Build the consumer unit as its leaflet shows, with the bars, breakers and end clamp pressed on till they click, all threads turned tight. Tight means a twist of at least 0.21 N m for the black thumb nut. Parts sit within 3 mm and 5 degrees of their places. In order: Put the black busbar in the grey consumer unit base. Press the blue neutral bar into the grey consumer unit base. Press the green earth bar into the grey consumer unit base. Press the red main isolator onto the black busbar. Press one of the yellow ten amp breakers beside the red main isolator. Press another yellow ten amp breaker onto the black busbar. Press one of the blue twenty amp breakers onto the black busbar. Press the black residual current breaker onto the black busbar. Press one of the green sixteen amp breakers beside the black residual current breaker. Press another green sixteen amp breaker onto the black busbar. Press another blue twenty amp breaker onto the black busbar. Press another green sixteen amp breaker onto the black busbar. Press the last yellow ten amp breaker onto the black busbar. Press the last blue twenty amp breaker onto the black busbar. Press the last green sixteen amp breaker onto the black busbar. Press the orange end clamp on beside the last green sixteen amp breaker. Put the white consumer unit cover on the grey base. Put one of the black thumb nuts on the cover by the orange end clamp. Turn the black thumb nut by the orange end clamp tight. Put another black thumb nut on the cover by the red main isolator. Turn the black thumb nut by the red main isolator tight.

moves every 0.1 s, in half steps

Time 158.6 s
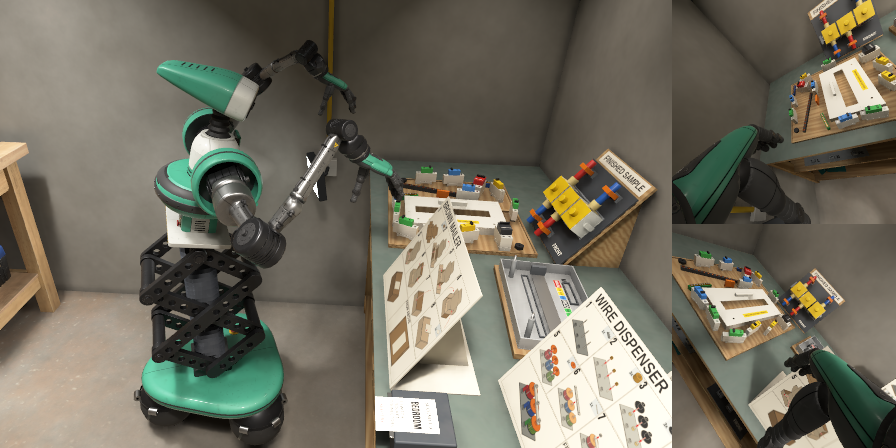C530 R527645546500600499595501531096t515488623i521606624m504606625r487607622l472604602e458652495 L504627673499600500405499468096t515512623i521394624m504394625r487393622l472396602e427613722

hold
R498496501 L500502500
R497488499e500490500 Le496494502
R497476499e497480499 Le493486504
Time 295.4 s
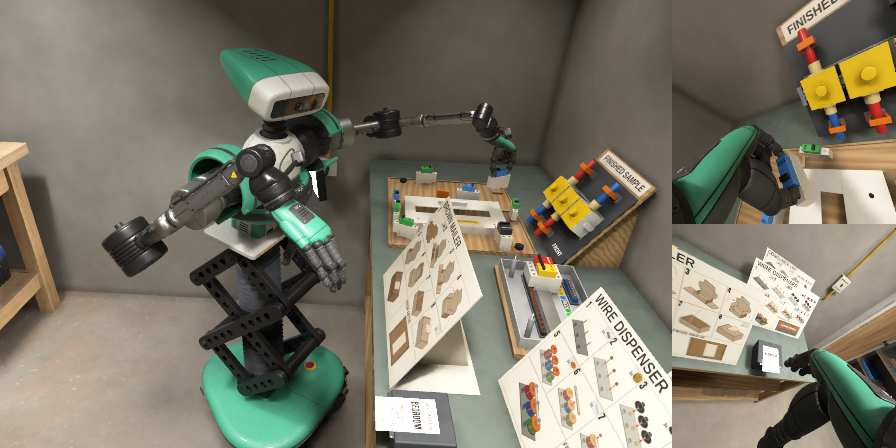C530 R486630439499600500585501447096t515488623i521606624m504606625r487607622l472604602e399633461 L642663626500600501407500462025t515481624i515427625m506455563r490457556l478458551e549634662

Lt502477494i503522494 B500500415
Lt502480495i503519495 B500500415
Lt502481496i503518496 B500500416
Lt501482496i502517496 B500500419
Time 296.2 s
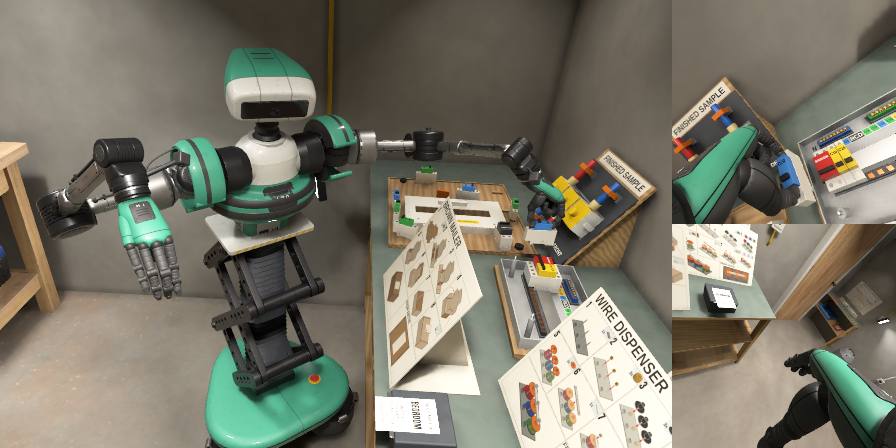C530 R421630436499600500554501416096t515488623i521606624m504606625r487607622l472604602e352633494 L642663539500600501400500506025t515481624i515427625m506455563r490457556l478458551e574634611

L501498502498500501500t502475494i503523494 B500500455
Lt502473493i502525493 B500500465
Lt502474493 B500500476
B500500487
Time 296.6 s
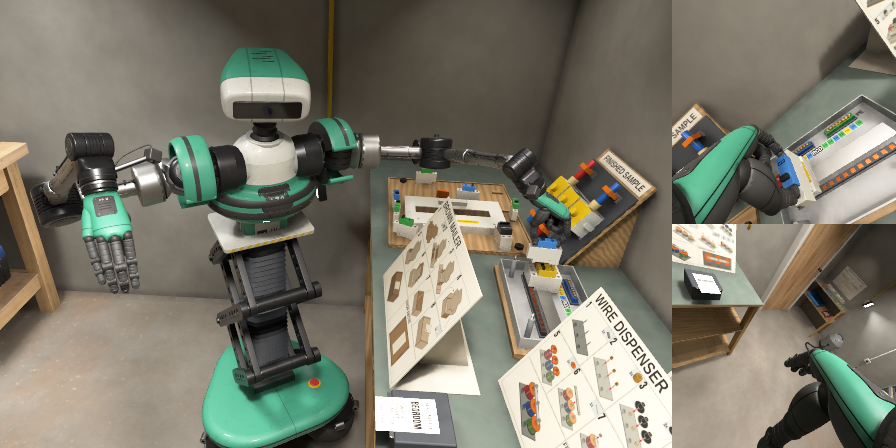C530 R406630440499600500545501411096t515488623i521606624m504606625r487607622l472604602e344633505 L637662518500600500401500516025t515481624i514427625m506455563r490457556l478458551e577634598

Lt502475494i504524494
Lt502477494i504522494
Lt502478495i504521495
Lt502480496i503519496
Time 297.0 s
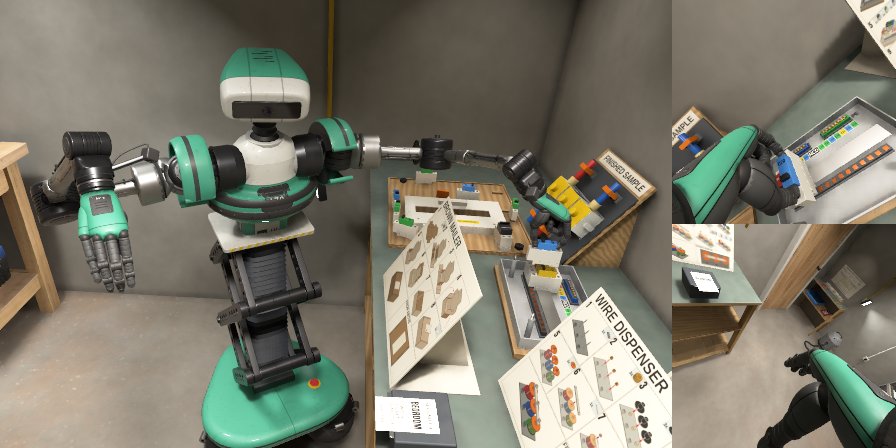C530 R405630441499600500544501410096t515488623i521606624m504606625r487607622l472604602e343633505 L636662517500600500401500517025t515480624i515426625m506455563r490457556l478458551e577634597

Lt502481496i502519496
hold
Li501519496
Lt502482496i502518496
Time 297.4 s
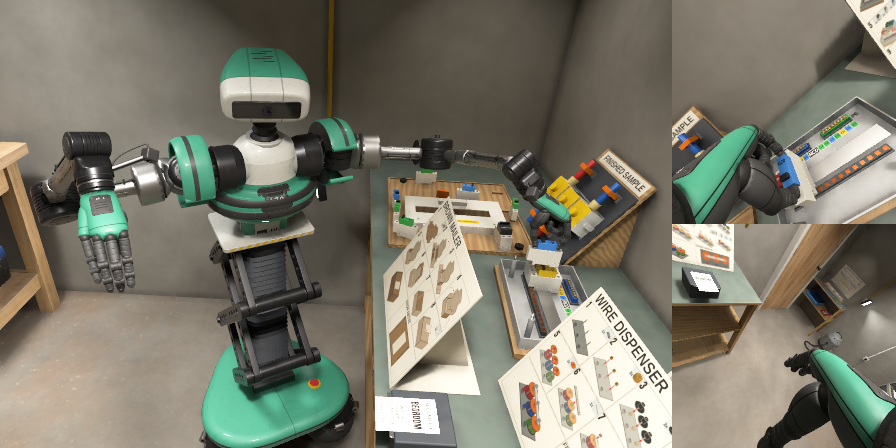C530 R405630441499600500544501410096t515488623i521606624m504606625r487607622l472604602e343633505 L636662517500600500401500517025t515480624i515426625m506455563r490457556l478458551e577634597

hold
Lt501484497i502517496
L504502500
L525516496497498499500t501482496i502519495
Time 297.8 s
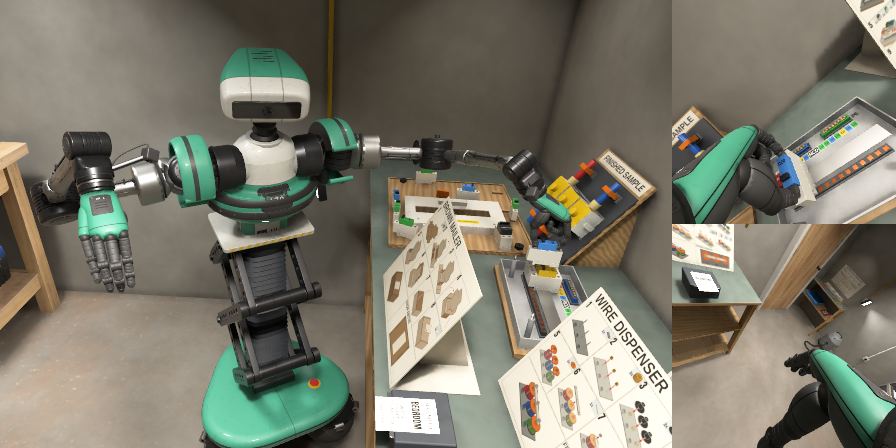C530 R405630441499600500544501410096t515488623i521606624m504606625r487607622l472604602e343633505 L636662517500600500401500517025t515481624i515426625m506455563r490457556l478458551e577634597

L541536493497496499500t501480496
L535568493t501479495i502520495
L517588498t502477495i502521495
L505584504i502522494
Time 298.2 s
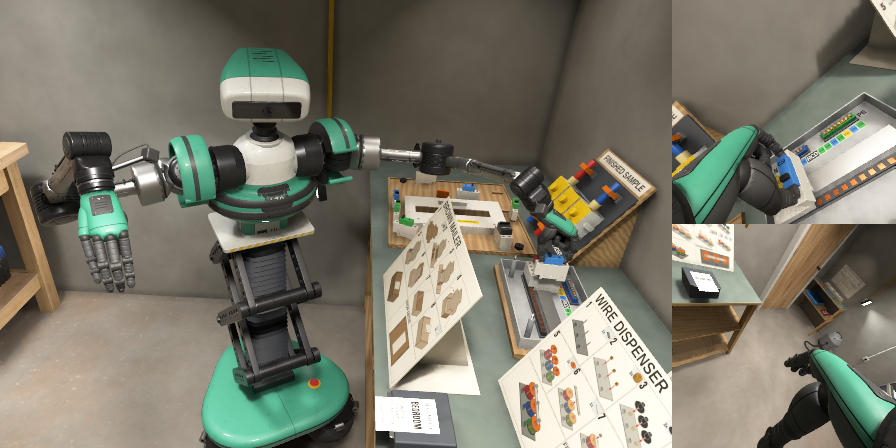C530 R405630440499600500544501410096t515488623i521606624m504606625r487607622l472604602e343633505 L643675516500600499401500515025t515481624i515427625m506455563r490457556l478458551e577637595

L501562506497500499500
L500542504t502478495i503521495
L499528503t502480495i504519495
Lt501481496i503518496
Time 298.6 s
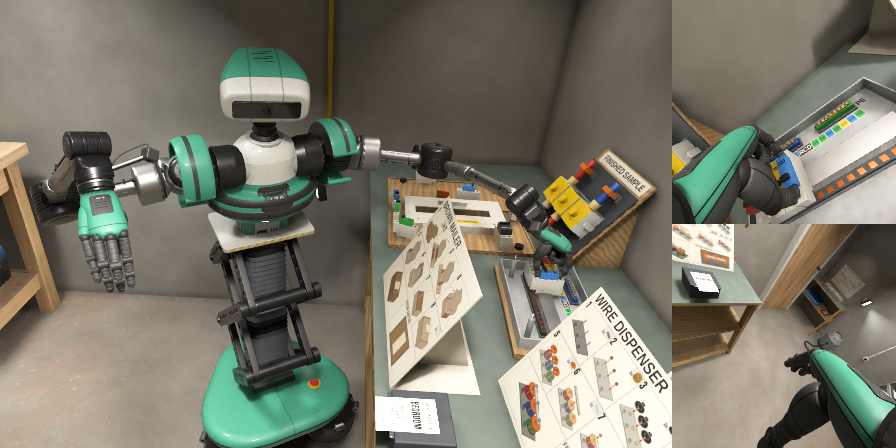C530 R405630441499600500544501410096t515488623i521606624m504606625r487607622l472604602e343633505 L643685517500600498401500515025t515481624i515427625m506455563r490457556l478458551e577640596

L500502500
Lt502478495i502521495
Lt502477494i503522494
L500504500t502478495
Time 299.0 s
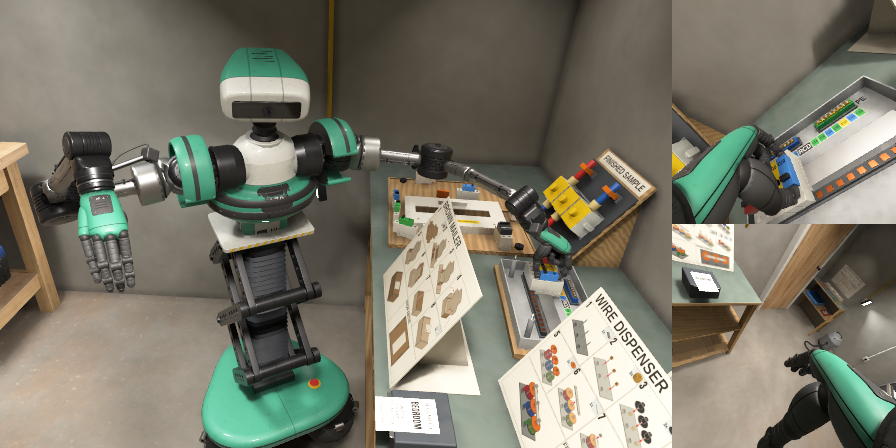C530 R405630441499600500544501410096t515488623i521606624m504606625r487607622l472604602e343633505 L643686517500600498401501515025t515481624i515427625m506455563r490457556l478458551e577640597

L500518500i503521495
L500532500
L500544500
L503552501t502476494i502523494
